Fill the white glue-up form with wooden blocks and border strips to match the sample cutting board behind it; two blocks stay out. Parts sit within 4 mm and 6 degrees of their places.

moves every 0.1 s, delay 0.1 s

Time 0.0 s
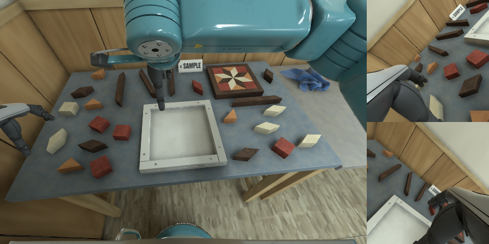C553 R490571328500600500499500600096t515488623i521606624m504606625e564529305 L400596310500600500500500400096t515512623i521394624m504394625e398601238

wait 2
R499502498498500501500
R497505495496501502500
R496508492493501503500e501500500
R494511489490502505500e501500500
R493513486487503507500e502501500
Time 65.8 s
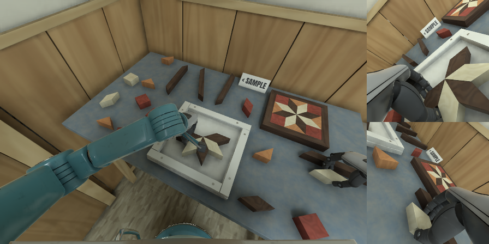C553 R618624290500600502500498600033t516523625i521571626m505570624e637527215 L507620323500600500463500407035t516479625i522428626m504431625e432594281

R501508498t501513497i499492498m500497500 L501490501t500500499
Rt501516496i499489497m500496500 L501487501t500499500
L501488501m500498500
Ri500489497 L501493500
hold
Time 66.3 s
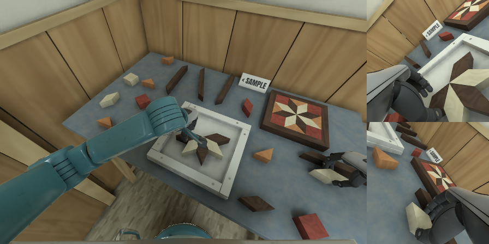C553 R618624290500600502500498600030t515525624i521571625m505569624e637527215 L507614323500600500463500407037t516479624i522427626m504427625e432593282

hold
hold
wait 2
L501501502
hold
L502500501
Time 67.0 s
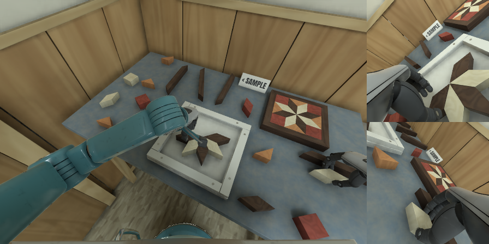C553 R618624290500600502500498600030t515525624i522571625m505569624e637527215 L507614323500600500463500407038t516479624i522427626m504427625e433593283

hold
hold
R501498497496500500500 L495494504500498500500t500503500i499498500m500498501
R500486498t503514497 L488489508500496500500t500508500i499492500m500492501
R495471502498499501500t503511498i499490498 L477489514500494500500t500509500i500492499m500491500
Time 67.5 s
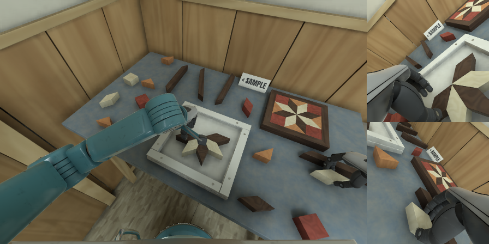C553 R618622289500600500500500600030t515525624i522571625m504569624e636526215 L506612324500600500465500406040t516480624i521426626m504426625e432592283

R488462505499496501500t503509498i499491498m500498499 L466492519500491500500
R473469512499491500500t502509498 L459496524500489500500
R459481520499486500500t501510498m500499500 L456499527500488500500i500499500e474492497
R452491523500483501500 L454501528500487501500
R450496523500482501500e510525527 L454500527500487501500
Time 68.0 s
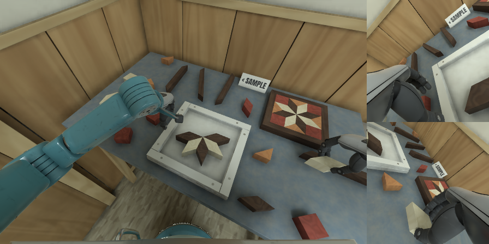C553 R605609296500600498485502599030t516524624i521571625m504568624e634515219 L487610336500600500483500402055t515488624i521418625m504417625e422590283

R450499523501482500500 L454501527500487500500
R450500524501482500500 L454500528500487500500
R450500524500482501500 L454500528500488500500
R450500524500482501500 L454500527500488500500
R450500524501482501500 L455500527501487500500
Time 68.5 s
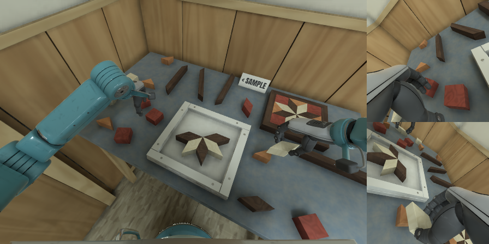C553 R578608308500600498453502588030t516524624i521571625m504568625e639537235 L462610351500600499506499400056t515489624i521418625m504417625e412586281

R449500523501482501500 L454500527501487501500
R449500523501482500500e472554547 L454500528500487501500
R449500523501483500500e467541550 L454501527500488500500e492488504
R449500524501483500500 L455502527501488500500
R450501523500482500500 L455504526501487500500
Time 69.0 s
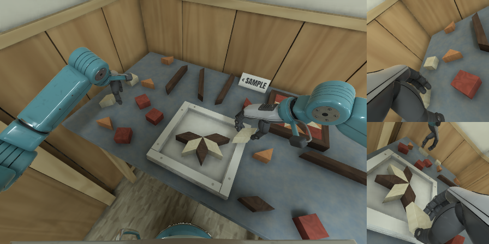C553 R551608320500600499427501569030t516524624i521571625m504568625e627570258 L437610365500600499529499404056t515489624i521418625m504417625e407581282

R454503521500483500500t500511497m500498499 L460510524501489500500
R459504518501486501500t500513497i499490498m500497499 L467515520500491501500
R469507513501490501500t501515497i499489498 L479518513500494501500
R480508509500493500500t501514497 L490517506501497500500
R490506505t501512498i499490498 L497512502501499500500
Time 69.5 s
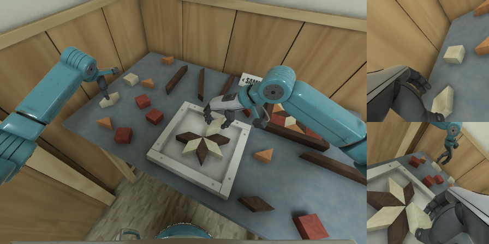C553 R531611330500600499412501548029t515525624i521571625m504568624e608578277 L420616375500600499544499410056t515489624i521418625m504417625e408578285

Rt501509498i500491498m500498499
R501501500501500501500
R501500499
Ri499492498
hold
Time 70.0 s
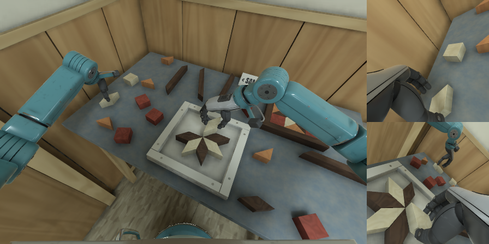C553 R529612330499600499411500546030t515524624i522570625m504568624e606579278 L420618376500600500545500411056t515489624i521418625m504417625e408579284

hold
L500500499
L499500499
hold
hold
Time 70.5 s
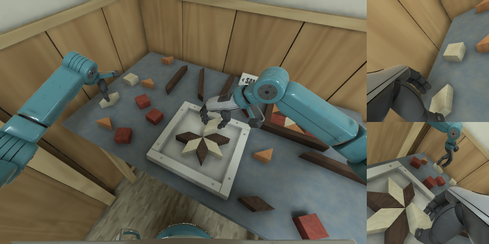C553 R529612330499600499411500546030t515524624i521570625m504568624e606579278 L420618376500600500545500411056t515489624i521418625m504417625e408579284

hold
R500502502500505499500
R500504503500508499500
R500505501500506500500
R500506500
R501509500
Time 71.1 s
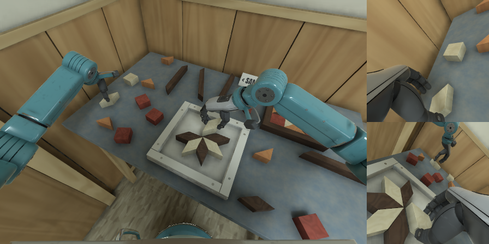C553 R529613331500600499415501553030t515524624i521570625m504568624e606580278 L420618376500600500545500411056t515489624i521418625m504417625e408579284

R500513500
R500513500
R500510499
R500506499
R500504499
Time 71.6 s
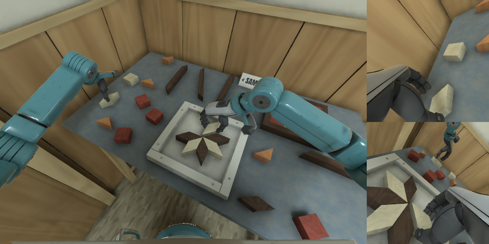C553 R529619331500600499415500553030t515524624i521570625m504568624e606582276 L420618376500600500545500411056t515489624i521418625m504417625e408579284

R500503499
R500502498
R500502498t501512497i500492498m501499500
R500503499t501514497i500490498m501498500
Rt502515497
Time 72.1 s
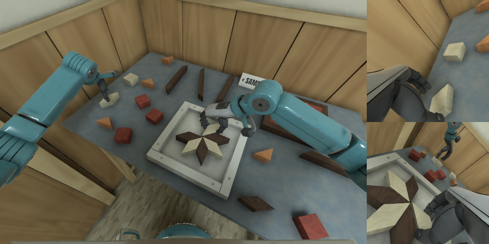C553 R529619331500600499415500553030t515524624i521570625m504567624e606583275 L420618376500600500545500411056t515489624i521418625m504417625e408579284

Ri499489498
Rm500497499
hold
R500500500500500500500
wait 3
R500502500t501513497i500491498m500498499 L501507501t500498500i500502500m500501500
R500503499499500499500t501505499i500496499m500499500 L502514502t500495500i500505500m500505500
Rt500499500i500501500m500501500 L502516501i500505500
Rm500501500 L500511500t500495500i500505500m500505500
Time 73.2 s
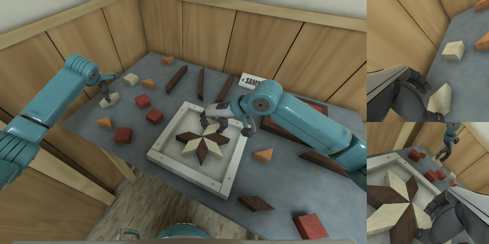C553 R529620331500600499415500553030t515524624i521570625m504568624e606583276 L420621376500600500545500411053t516487624i521420625m504419625e409580284

Rt500498500i500502500m500502500 L500506500t499496500i500505500m500505500
R500500500t500498500i500502500m500502500 Lt499496500i500505500m500505500
R500494500t500497500i500503500m500503500 Lt500496500i500504500m500505500
R500489500i500501500m500502500 Lt500496500i500504500m500505500
R500487501 Lt500496500i500504500m500505500
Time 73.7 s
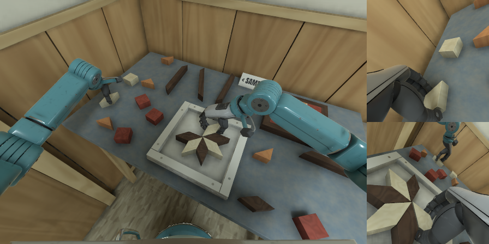C553 R529619330500600499415501553036t515521624i521574625m504571624e606583276 L420624376500600500545500411038t515481625i521428625m504427625e410581284

R500488500m500501500 Lt500495500i500504500m500505500
R500493500m500501501 Lt500500499i500499500m500505500
R500497500m500502501 Lt500497500i500502500m500501500
Lt501490498i500506499m500501499
Lt501484497i500509498m500502499
